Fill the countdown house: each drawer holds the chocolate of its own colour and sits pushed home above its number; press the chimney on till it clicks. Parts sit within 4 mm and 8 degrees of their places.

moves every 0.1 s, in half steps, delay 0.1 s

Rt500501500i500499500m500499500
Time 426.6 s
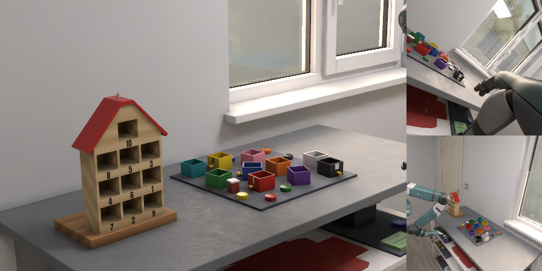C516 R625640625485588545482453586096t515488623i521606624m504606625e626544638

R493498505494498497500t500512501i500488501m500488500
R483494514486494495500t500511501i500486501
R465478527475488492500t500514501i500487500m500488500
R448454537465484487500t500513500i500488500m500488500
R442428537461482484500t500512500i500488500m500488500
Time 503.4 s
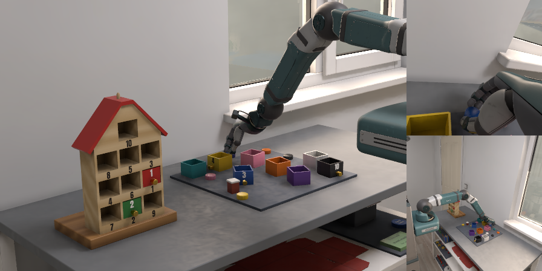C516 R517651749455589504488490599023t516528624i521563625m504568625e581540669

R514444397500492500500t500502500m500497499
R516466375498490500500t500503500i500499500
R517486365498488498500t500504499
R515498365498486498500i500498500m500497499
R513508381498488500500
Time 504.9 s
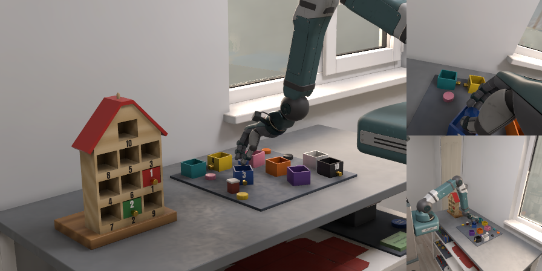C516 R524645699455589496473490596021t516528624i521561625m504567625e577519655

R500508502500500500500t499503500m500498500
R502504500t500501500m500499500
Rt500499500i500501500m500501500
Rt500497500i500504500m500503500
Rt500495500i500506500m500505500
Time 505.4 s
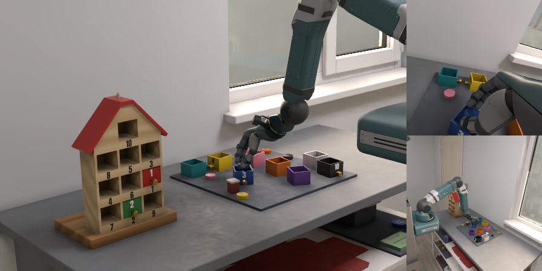C516 R524647699456590496473490596023t516527624i521562625m504568626e577520655

R500500500t500494500i500510500m500506499
Rt500496500m500503499
Rm500501500
R502500500t500495500i500507500m500505500
R512498497t500488500i500512500m500511500
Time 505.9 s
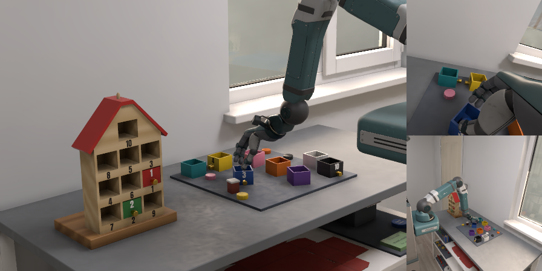C516 R524647699456590496473490596036t515521624i521572625m504573625e577520655

R520494496500502500500
R520494496
R516496498500502500500
R508498499
hold
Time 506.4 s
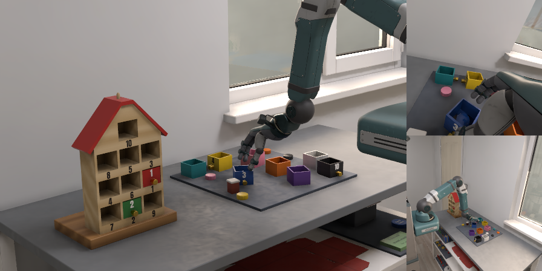C516 R528646698456590497474490596059t515510624i521584625m504584625e578518656

hold
R500482500502498498500
R500460500505494494500
R498434498511484489500
R494414495518478484500
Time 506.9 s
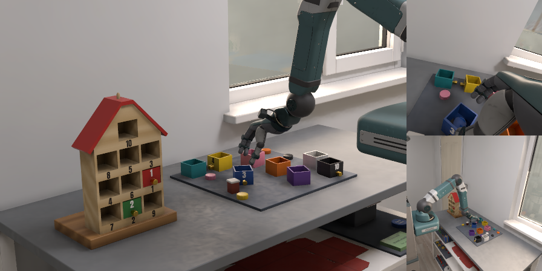C516 R529640698458591498471488595060t515509624i521584625m504584625e580515654

R495406493520472480500
R493406493522468476500
R493414491525466474500
R491422491527462472500
R491440491531458469500
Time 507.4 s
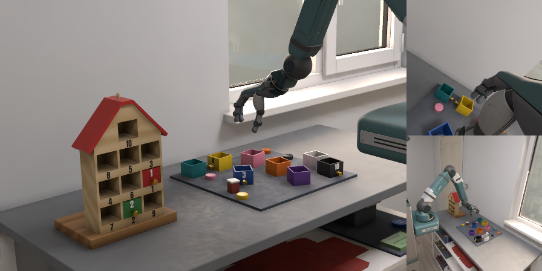C516 R528616697477597510442479578060t515509624i521584625m504584625e589497641

R491458491533456469500
R491482489533456469500
R493506489533456469500
R493534489535456469500
R493556489535456469500
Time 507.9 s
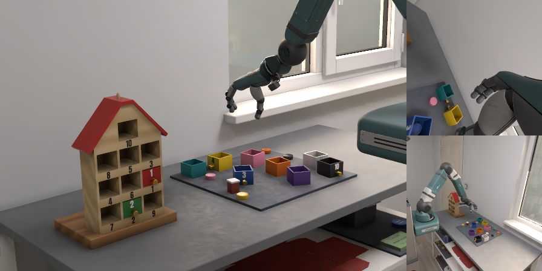C516 R527611695498592538408483536060t515509624i521584625m504584625e591493636

R493574491533460473500
R495584491529464475500
R497590492526468478500
R497594492524472482500
R499598494520476484500
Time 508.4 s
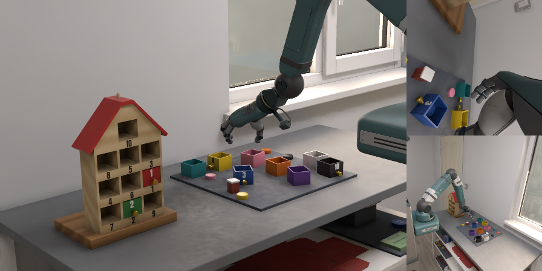C516 R525634694501579562400500502060t515509624i521584625m504584625e578508644

R498596496515482487500
R498584496509490493500
R498568496504496498500
R500546496502498500500
R500528498t500506500i500494500m500495500
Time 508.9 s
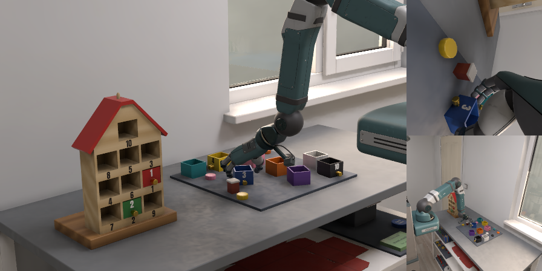C516 R525654694500573568401507492060t515509624i521584625m504584625e569525651

R500512500
Rt500506500m500495500
R500500498t500504500i500496500m500495500
Rt500499500i500501500m500495500
Rt500501500i500500501m500501500
Rt500507500i500497500m501500500
Rt501513499i500493500m500498500
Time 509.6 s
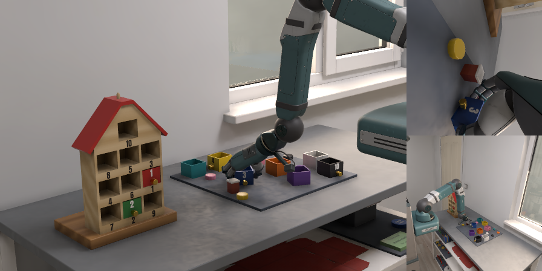C516 R525656694500573568401507492049t515515624i521579625m504579625e568527651

Rt501514498i500491499m500496499
hold
Rt501513498i499490499m500494499
hold
hold
R500484500
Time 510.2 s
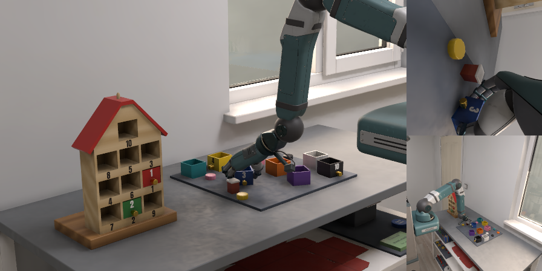C516 R525656694500573568401507492047t516516624i521578626m504578625e568527651

R498468496
R494450475500496500500
R488440453500490500500
R484436436500486500500
R481438426500484500500
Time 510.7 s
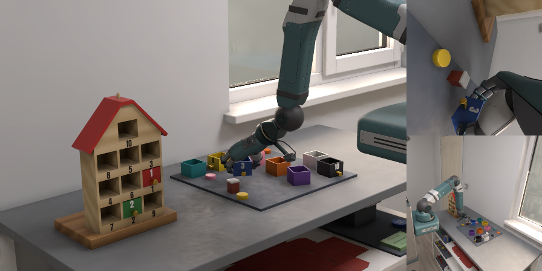C516 R524646688497573568401507489047t516516624i521578626m504578625e570517646

R478442420500482500500
R476446417500482500500
R474448415498482500500
R472448415498480500500
R470450415500480500500
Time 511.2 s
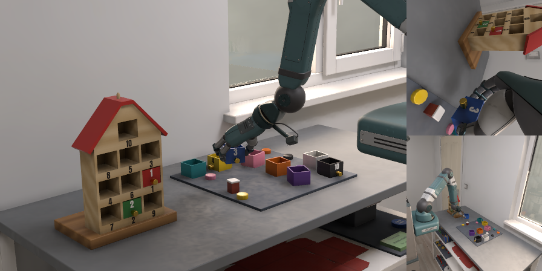C516 R517629665485573566404507471047t516516624i521578626m504578625e574500628

R466452414500480500500
R462454416500480500500
R460456416500480500500
R456456417500480500500
R452458417500480500500
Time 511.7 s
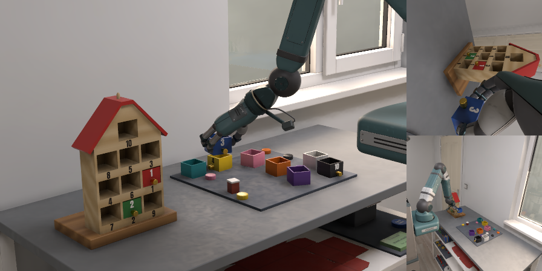C516 R507616642473573563412507453047t516516624i521578626m504578625e580492614

R450460417500480500500
R445462418500482500500
R443464420498482500500
R439466420498482500500t500514498
R437468422500484500500
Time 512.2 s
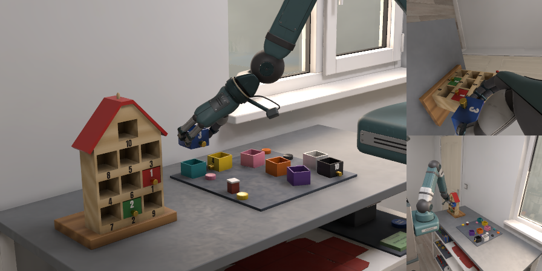C516 R493607623463573557420507440047t516516624i521578626m504578625e582490607

R435470424500484500500
R431472425500486502500
R431476427500486502500
R432480433500488500500
R437484442500490500500
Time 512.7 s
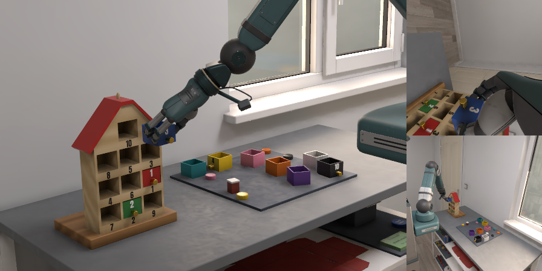C516 R475599604455573552430507429047t515516624i521578626m504578625e578492600

R456488458
R474492473498496502500
R489496487
hold
hold
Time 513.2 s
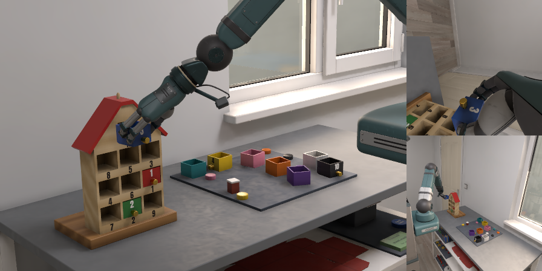C516 R464596594453573549434507425047t515516624i521578626m504578625e573496597

hold
R507506507500500500500
R517514516500502500500
R527526529500504500500
R536536540502506500500
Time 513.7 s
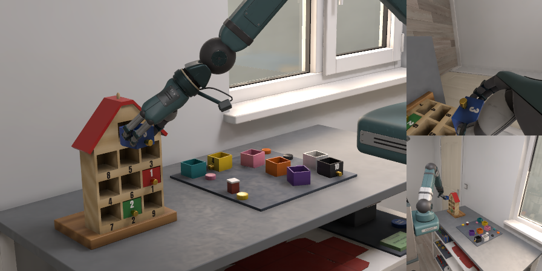C516 R467599597454573550432507427047t515516624i521578626m504578625e573496598

R548552549502508500500
R551562555502510502500
R539558554502510500500
R522546548500508500500
R505528537500506500500
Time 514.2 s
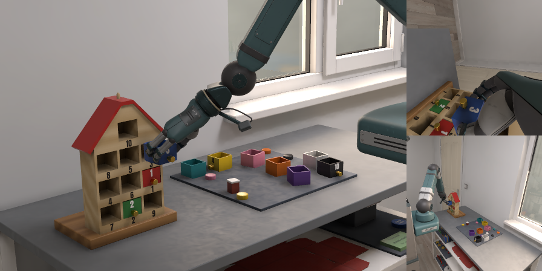C516 R478614610457573554427507432047t515516624i521578626m504578625e570499603

R496510526500504500500
R495502514
hold
hold
R500498500500500500500
hold
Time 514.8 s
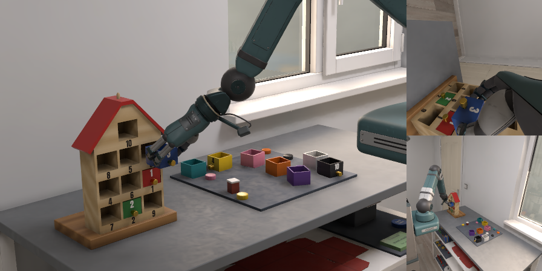C516 R477615614458573555426507434047t515516624i521578626m504578625e569500604

hold
R500500502
R495500506502498502500
R493500509504498502500
R493500509
R493500509502500502500
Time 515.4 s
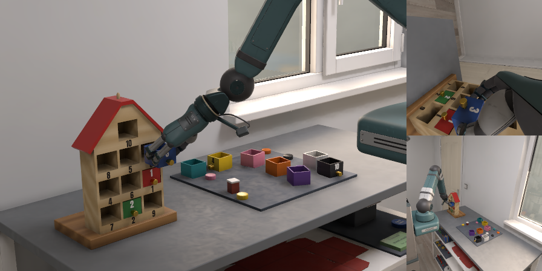C516 R476615615457571556426508433047t515516624i521578626m504578625e568500604

R493500509
R493500509
R493500509500502500500
R493500507
R493500507
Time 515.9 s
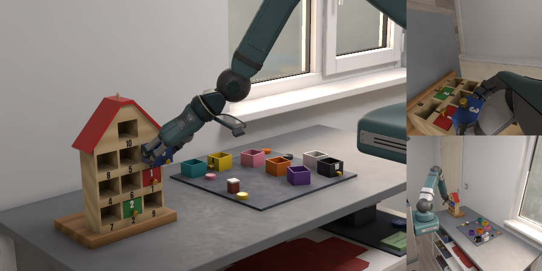C516 R474615617457570557425507434047t515516624i521578626m504578625e567502605

R493500509
R493500509502500500500
R493500509
R493500507500502500500
R491500507
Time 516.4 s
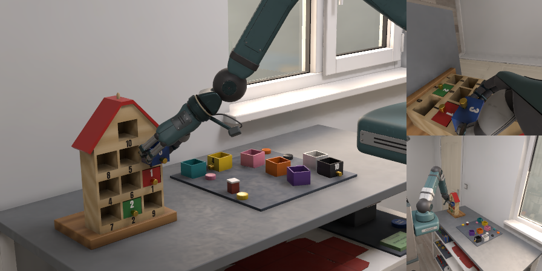C516 R472615620457570557425508434047t515516624i521578626m504578625e566503606

R491500509
R493500509
R495498508
R497498506
R500500502500500502500
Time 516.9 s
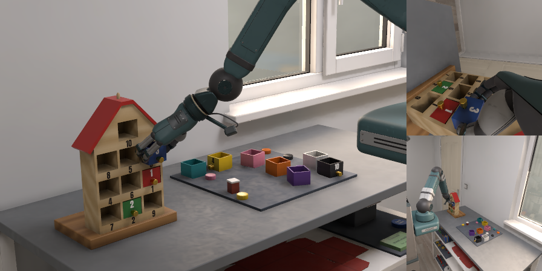C516 R470615622458570558424508435047t515516624i521578626m504578625e565504607

R500500500
R500500500500500500500
hold
R500500500502500500500
R502502500506496505500
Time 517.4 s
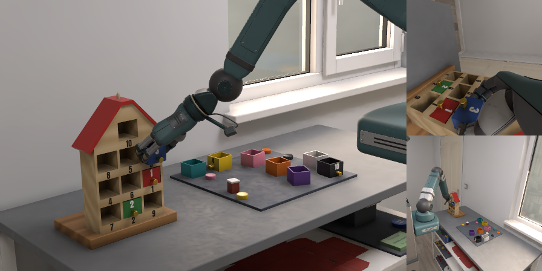C516 R470615622457569558424508435047t515516624i521578626m504578625e565504607

R506504499509494509500
R506504499509494509500
R504502498507494507500t500509499i501494499m500496499
R502502500506496505500t500502500i500499500m500499500
Rt500499500i500502500m500502500
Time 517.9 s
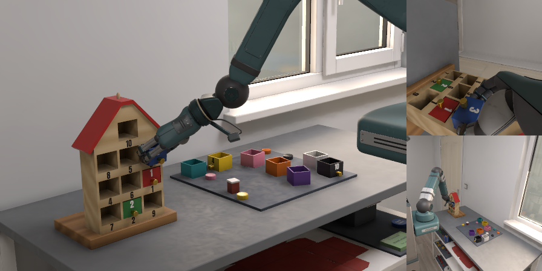C516 R470616621450563560427508432048t515515624i521578626m504578625e565504607

R502500500t500497500i499504500m500504500
Rt500496500i500505500m500505500
hold
Ri500502500
hold
R502500498
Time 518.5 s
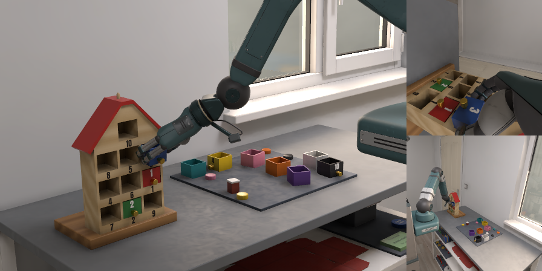C516 R471616621450562560427508432058t515510624i521584626m504583626e565505607

R511500487500498500500
R522500476498498500500
R531498471492500501500
R535498471484506500500
R530498485472516501500
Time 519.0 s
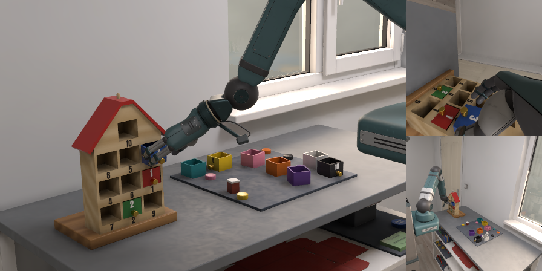C516 R477616615450565557427503432058t515510624i521584626m504583626e567502604

R522496498464524503500
R515496507464528503500
R509496513470524501500
R498498516482516500500
R490500517492508501500
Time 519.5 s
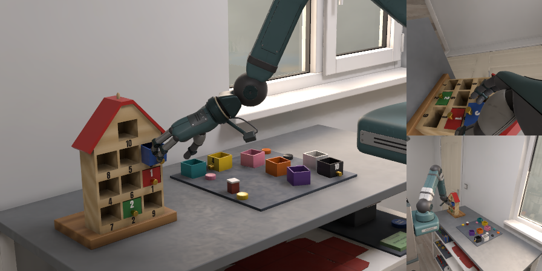C516 R481616617460579546414485451058t515510624i521584626m504583626e569500606

R488500517498504500500
R486500517500504500500
R482500522500504500500
R477498526500504500500
R482500522500504500500
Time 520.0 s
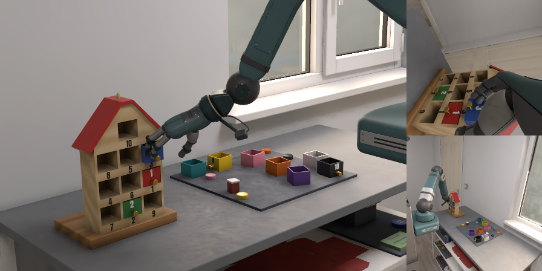C516 R476616622462580547412485454058t515510624i521584626m504583626e567502608

R489500515
R495498508
hold
hold
hold
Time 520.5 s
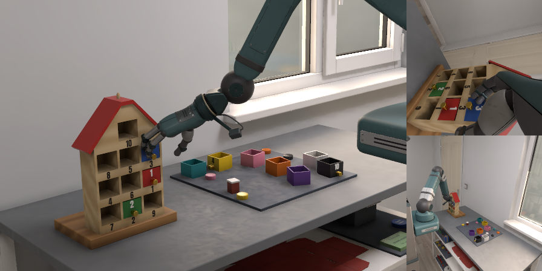C516 R474616624462580547412485455058t515510624i521584626m504583625e567502609

R517500494498502500500t500509500i500492500m500492500
R537502491492504497500t500513500i500489500m500488500
R565502510481516492500t500512500i500489500m500488500
R585504538471530487500t500511500i500487500m500488500
R591506559465540485500t500509500i500494500m500494500
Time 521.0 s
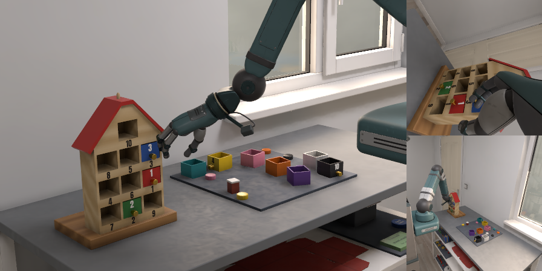C516 R488616626472587540406484468031t515524625i521571626m504569626e572497610

R590506569463546484500t500503500i500493500m500495500
R589506577463552486500t500501500i500498500m500499500
R587508581465554487500t500503499i500495499m500497499
R585508582465556487500t500500499i500498500m500499500
R584510584467558489500t500504499i500496499m500498499
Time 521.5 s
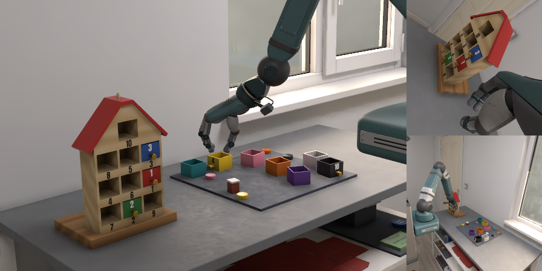C516 R509619642494598518401492514020t515529624i521563625m504564625e581492617

R586512585469560491500t500507498i500495498m500497499
R586512585469562491500t501509498i500495498
R586514585469564493500t500498501i500503501m500501501
R586516585471564493500
R589518583472564495500
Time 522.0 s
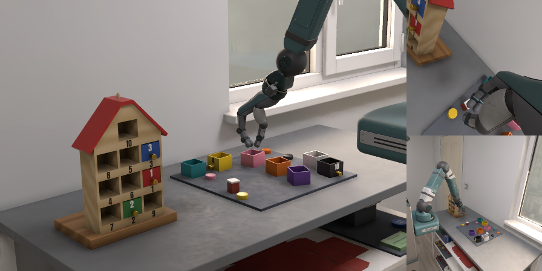C516 R534623663503599485429513569015t515532624i521562625m504563625e590490629

R591518583474564496500m500501500
R591520581474566496500
R589522579474566496500
R589522579476566498500
R591524579478566498500
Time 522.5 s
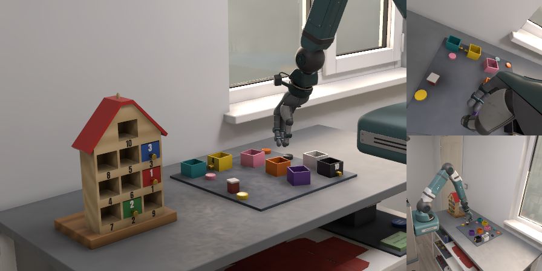C516 R556628682489592463481534592018t515530624i521563625m504564625e597493642

R591526577478566498500
R591528575478566498500
R591528575478566498500
R592528573480566498500
R590530571480564498500
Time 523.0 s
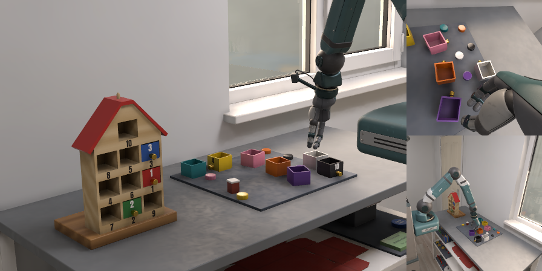C516 R578635701465584459537552577018t515530624i521563625m504564625e606500656

R586532566480562498500
R575532559484554498500
R560528548488542499500
R539524530492528499500
R521518516496514500500
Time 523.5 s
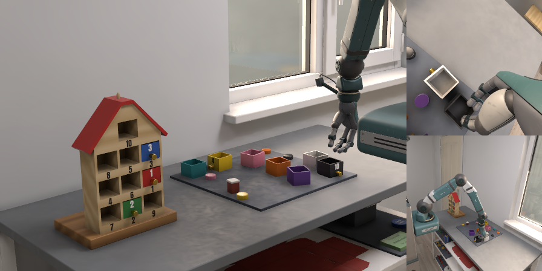C516 R595642715450580467566560546018t515530624i521563625m504564625e614510668

R505510507498506500500
hold
hold
hold
R516500483500502500500
R532498463500504500500
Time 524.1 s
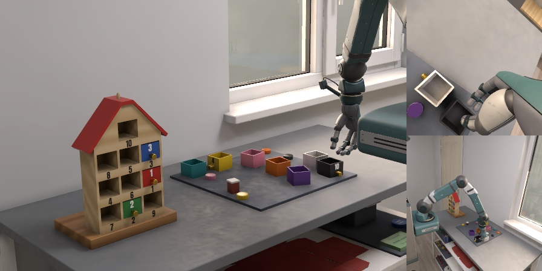C516 R596643716450580467567560544018t515530624i521563625m504564625e615510668

R547496444500508500500
R556496435500512500500
R550496442500510500500
R534496461500506500500
R500498498500500500500
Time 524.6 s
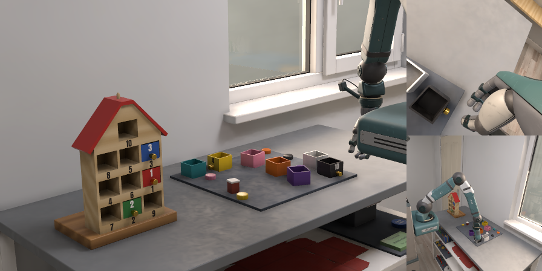C516 R608643702447580472570560538018t515530624i521563625m504564625e622504664

R469498535500492500500
R446504561500488500500
R441514569500488500500
R453534556500490500500
R471550533500494500500
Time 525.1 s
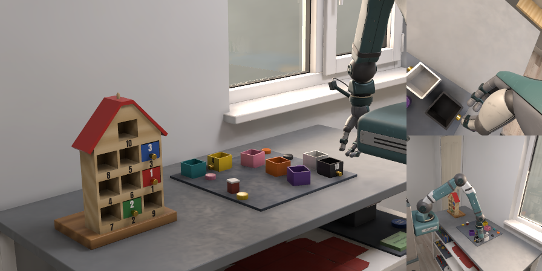C516 R598644713449580468567560544018t515530624i521563625m504564625e615512669

R489546515
R498532504
R500516498
hold
hold
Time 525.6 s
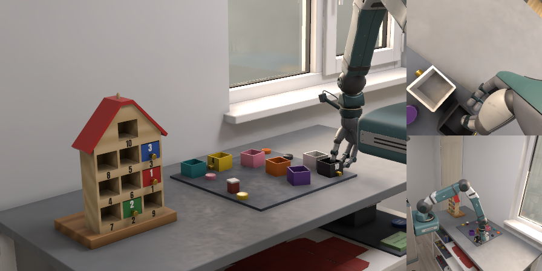C516 R595653716450580467566560545018t515530624i521563625m504564625e613518673

Rt500505500i500495500m500495500
hold
Ri500494500m500495500
Rt500504500i500494500m500495500
Rt500504500i500494500m500495500
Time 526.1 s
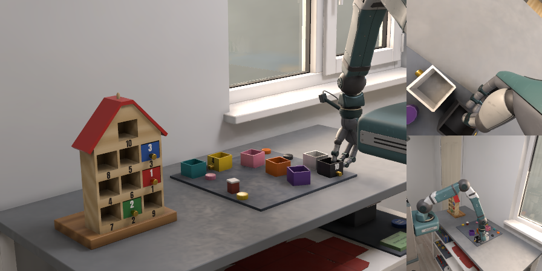C516 R595653716450580467566560545008t515535624i521557626m504558626e613518673

Rt500499500i500499500m500494500
Rm500494500
Rt500502499i500497499m500500499
R500498500
R500482500
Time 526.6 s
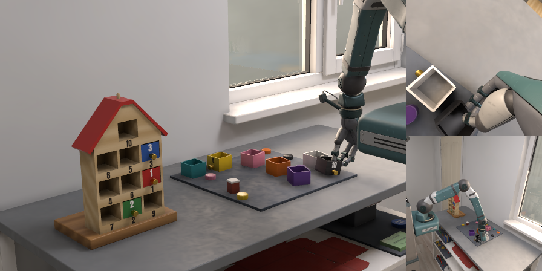C516 R595653716450580467566560545003t515536624i521554626m504554625e613518673

R500464500
R500446500
R500438500
R500452500
R500472500
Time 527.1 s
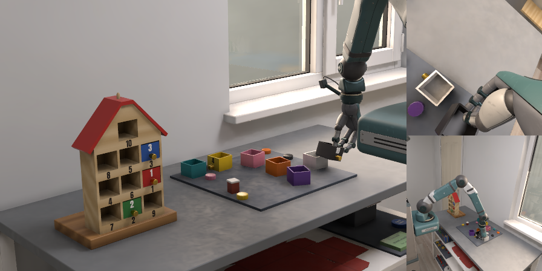C516 R595641716450580467566560545003t515536624i521553625m504555625e615509667

R500486500
hold
hold
hold
R480500496500504500500
R457498490498512500500
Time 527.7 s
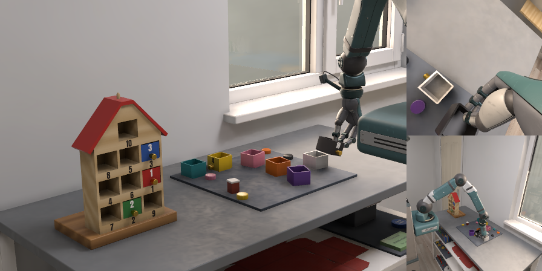C516 R595639716450580467567560544003t515536624i521553625m504555625e614508666

R424498479498520500500
R396500472498528500500
R383502467498532498500
R379504466496534498500
R377510466498536498500
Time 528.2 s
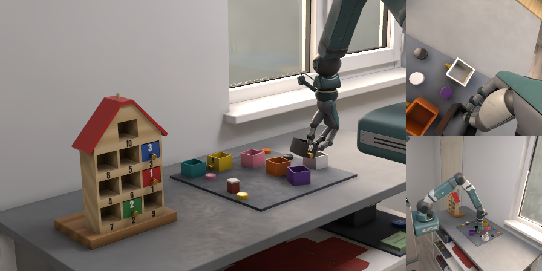C516 R570639710444580478575560527003t515536624i521553625m504555625e598509662

R377516466498536498500
R383524467498534496500
R390532469498532496500
R412540476500526498500
R437544482500520498500
